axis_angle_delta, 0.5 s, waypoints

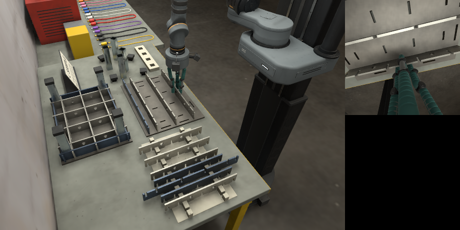R 391 -159 43, 0 1 -100, 50 -87 -1, 24. Base. Camera 806 684 783, -30 -65 -70, -91 42 0

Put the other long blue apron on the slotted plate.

position: 2.0 6.8 5.0; rotation: -0.02 0.02 -1.00 13.3
